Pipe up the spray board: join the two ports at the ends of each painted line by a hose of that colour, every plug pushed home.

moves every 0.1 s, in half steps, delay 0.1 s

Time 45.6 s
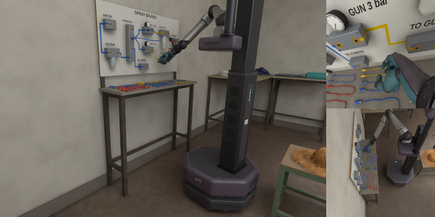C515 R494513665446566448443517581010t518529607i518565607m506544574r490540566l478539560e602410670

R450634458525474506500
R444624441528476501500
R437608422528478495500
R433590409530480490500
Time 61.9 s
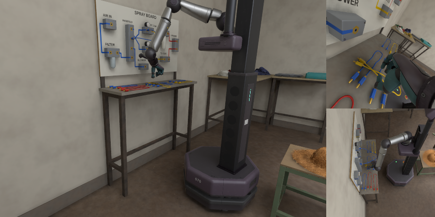C515 R487539631489596526553484583012t517527606i518566608m506543574r490540566l478539559e519416600

R461534558493514534500
R470530542495512527500
R484522527
hold
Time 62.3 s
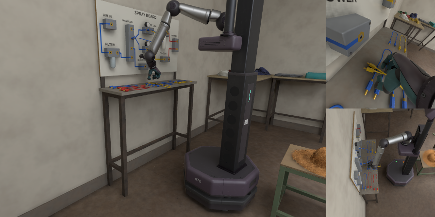C515 R480544640475594523561497579012t517527606i518566608m506543574r490540566l478539559e518420606

R500504506499500504500
hold
hold
hold
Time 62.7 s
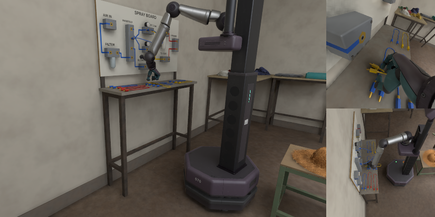C515 R478546642470593523563501578012t517527606i518566608m506543574r490540566l478539559e518421607

R519488487500496500500i500499500
R535480473500490500500t500503499i500497499m500500499
R558470453500480500500t500501500i500499500m500500501e508444457
R574464439500474500500t500504499i500497499m500500499r500500499l501500499
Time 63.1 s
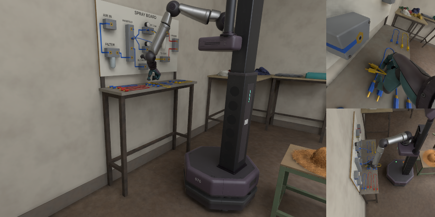C515 R479545641470593522561501579011t517528606i518565608m506543574r490540566l478539559e519419606

R590460429502468499500t500499500i500500501m500500501r500500501l501500500
R590460435502468499500t500500501i500500501
R542478481502466499500t500499501i500501500r500500501l500500501
R482500534500466500500
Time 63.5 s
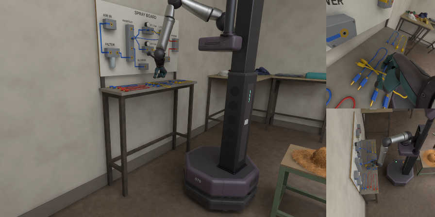C515 R491540631466592518548500588009t518529606i518564608m506543574r490540566l479539559e521408597

R440522571500468500500
R429534582500470500500e486544534
R440536571500474500500e486546528
R455534554500478500500
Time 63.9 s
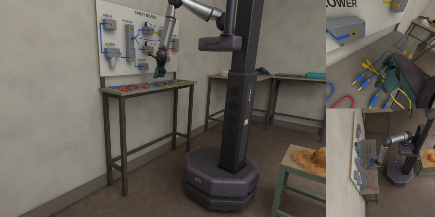C515 R486541637464593512532500595010t518529607i518565608m506543574r490540566l479539560e521410598

R474522534
R487512517
hold
hold
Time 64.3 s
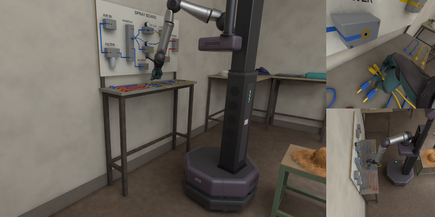C515 R480546644463593509523500597010t518529607i518565608m506543574r490540566l479539560e519415601

hold
hold
R499520496
R496540495502500499500
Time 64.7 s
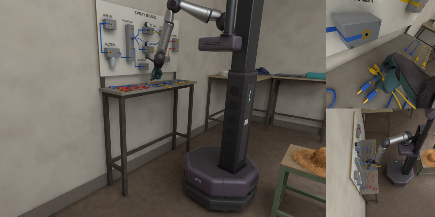C515 R480546644463593508523500597010t518529607i518565608m506543574r490540566l479539560e519415601

R497542497
R501530502
R503516509
R506512513
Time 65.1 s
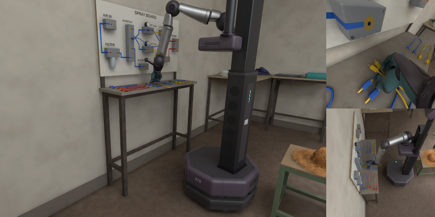C515 R479552644463593509523499597009t518529607i518564607m506543574r490540566l479539560e517421601

R505512515
R505512515i499502503
R505512513i499504504
R503514509i498505505
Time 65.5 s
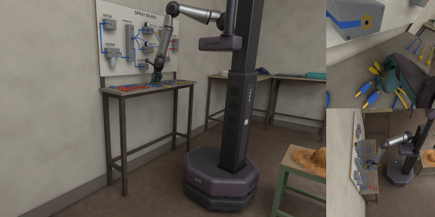C515 R480552646463593510523499597008t518529607i519561604m506543574r490540566l479539560e517422602

R501514504i498506506
R501516502497500499500i498507506
R500518500i498508507
R499518498t500501500i498510508
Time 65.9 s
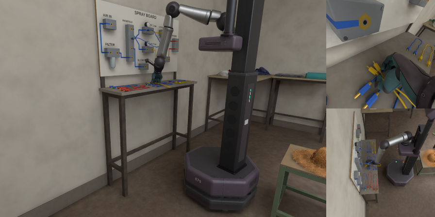C515 R480553647463592510523499597008t518529606i519560603m506543574r490540566l479539560e517423603

Ri497511509
hold
Ri497512509
Ri497513509
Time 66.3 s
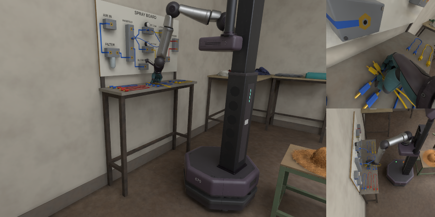C515 R480553647463592510523498597007t518530606i519560604m506543574r490540566l479539560e517423603

Ri496514510
Ri496515510
hold
R501508496i496516510
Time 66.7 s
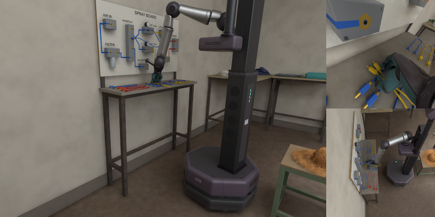C515 R480553647463592510523498597007t518530606i519561604m506543574r490540566l479539560e517423603

R499496492i497512508
R501476489t499499501i499502502
R503468490t500499500i500499500
R503460490i501495497
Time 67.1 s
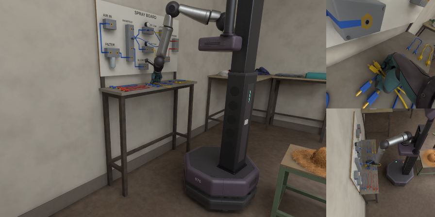C515 R479552646464593509523499597013t517529607i516572612m506543575r490540566l479539560e517422603

R504460488i501494496
R503470490i501495497
hold
hold
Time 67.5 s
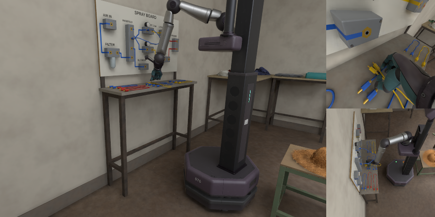C515 R480547644464593509523500597010t518529606i517566608m506543575r490540566l479539560e519416602

hold
hold
R512492492504500494500t500498500i500501499
R523484481508500487500
R536478464513502476500i500501500
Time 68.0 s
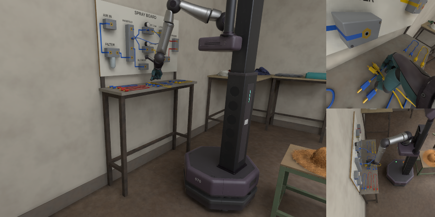C515 R480546644465593510523498597011t518528606i517566608m506543575r490540566l479539560e519416602

R544474451519502468500
R551472434521502463500
R549472422524502460500
R536474414524502460500e491512437
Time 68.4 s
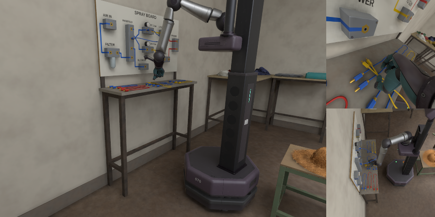C515 R487542636481596519523485596012t518527606i517566608m506543575r490540566l479539560e519413597

R511478416526502459500
R474486443526502459500
R442496480524502458500
R424504520524504458500
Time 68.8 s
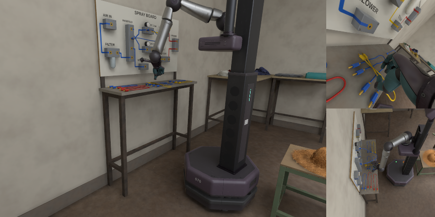C515 R489539625502594533518467593012t518527606i517566608m506543575r490540566l479539560e518416588

R421510546524502458500
R432514561522502461500
R446514563521502463500
R467514558519502470500
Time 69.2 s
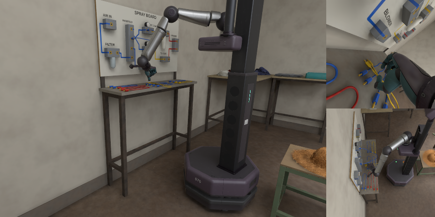C515 R477540632523587544510452587012t518527606i517566608m506543575r490540566l479539560e514432588

R482512546516500478500
R493508530510500486500
hold
R500500506
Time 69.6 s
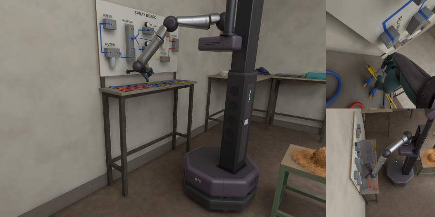C515 R474542639534579551504445583012t518527606i517566608m506543575r490540566l479539560e514446590

hold
hold
hold
R509492490496496506500
R518486479491494511500
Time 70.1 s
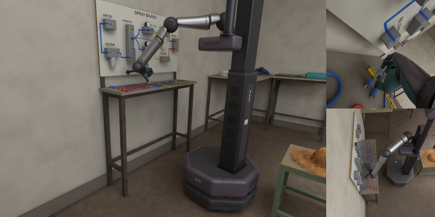C515 R474542640534579551504444583012t518527606i517566608m506543575r490540566l479539560e514448590

R534478463481490519500
R549476451475488526500e508376491
R565472442471486531500e515362488
R577472440469484532500e523364488
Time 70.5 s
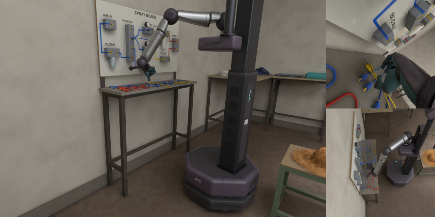C515 R478540634523586545504453588012t518527606i517566608m506543575r490540566l479539560e514435590

R587472447467484533500e531368491
R591476462467484533500
R562488502465486533500
R527502541465486533500
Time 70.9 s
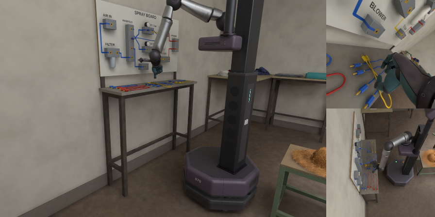C515 R490536626503595530503469595012t518527606i517566608m506543575r490540566l479539560e518414588

R489516572467486533500
R467526581467484533500
R458530576469484532500
R460532567470486529500
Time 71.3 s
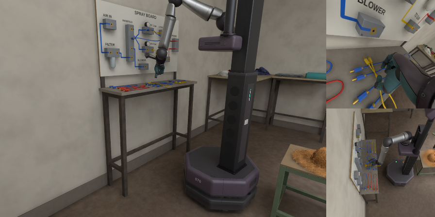C515 R487539636483598512499487599012t518527606i517566608m506543575r490540566l479539560e521407595

R467530552473488526500
R475528538479490520500
R487518524486494513500
R493510511
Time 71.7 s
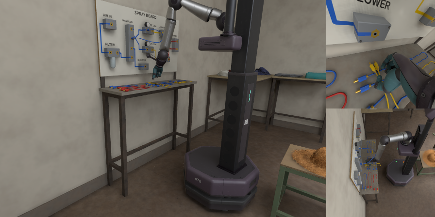C515 R481544643470596497493501600012t518527606i517566608m506543575r490540566l479539560e522410606

hold
hold
hold
hold
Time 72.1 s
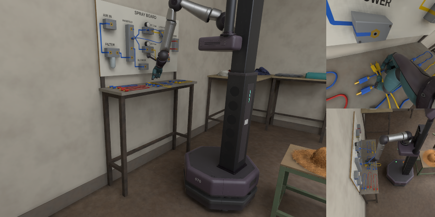C515 R480545644469595495492503600012t518527606i517566608m506543575r490540566l479539560e522411609

hold
hold
R509492497504502494500
R514484491509504489500
R521476480516508478500
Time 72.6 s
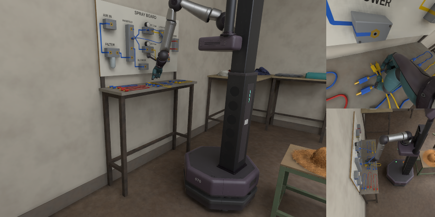C515 R480545644469595495493503600012t518527606i517566608m506543575r490540566l479539560e522411609

R523472469522512471500e490490423
R527474457524514464500e492494429
R528474446525516462500
R525478437524518460500
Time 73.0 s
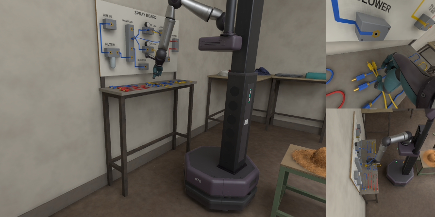C515 R483542641479598504497495600012t518527606i517566608m506543575r490540566l479539560e521409598

R519482432524518460500
R504490433524518458500
R488496441524516458500
R468504462524516460500
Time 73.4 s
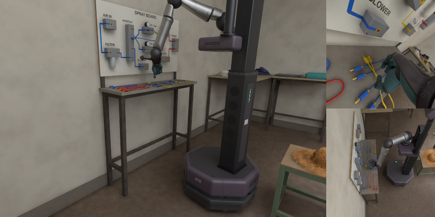C515 R487538632503598521504479598012t518527606i517566608m506543575r490540566l479539560e519411592

R454510490524516460500
R451514517524518460500
R455514535524518460500
R464514544525516462500
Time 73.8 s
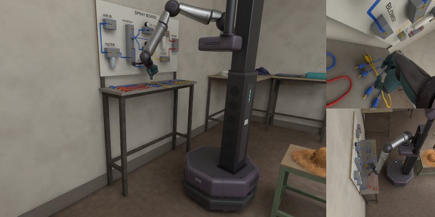C515 R481539628527591532506465594012t518527606i517566608m506543575r490540566l479539560e515426589

R473512545524514464500
R482510540520512472500
R490508533516510478500
R495504523510506486500
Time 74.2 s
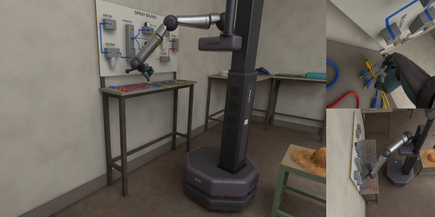C515 R477541635547579539506453588012t518527606i517566608m506543575r490540566l479539560e514447590

hold
hold
R503498501
hold
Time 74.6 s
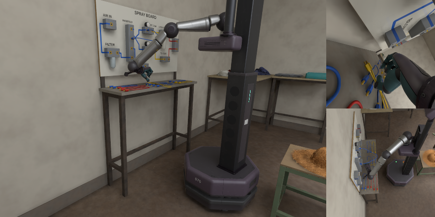C515 R476542638553574541505449586012t518527606i517566608m506543575r490540566l479539560e515456590

hold
hold
R515492488499502509500
R530486477498504518500e491432486
R552478461495506529500e490386484
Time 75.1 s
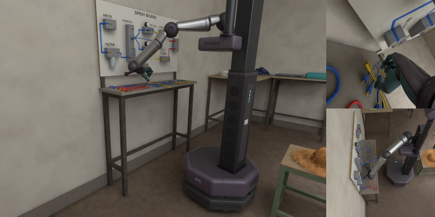C515 R477541638552575541506449586012t518527606i517566608m506543575r490540566l479539560e515455590

R569474449494506538500
R586468437492508545500
R597464431491510548500
R605458430491510548500
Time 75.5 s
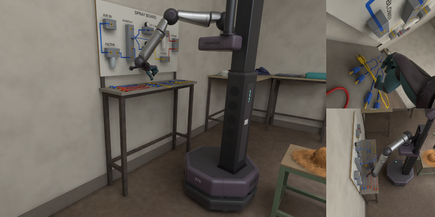C515 R486538630536585537519454587012t518527606i517566608m506543575r490540566l479539560e514436588

R604458439491510548500
R571466478491510548500e531394491
R527478523489510548500e525426511
R477494563489510548500
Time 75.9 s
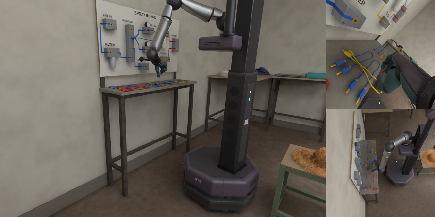C515 R499533622514594532533465588012t518527606i517566608m506543575r490540566l479539560e518414585

R443506581489510548500
R424516587492510549500
R416520588492510549500
R420524582493510547500e494524538
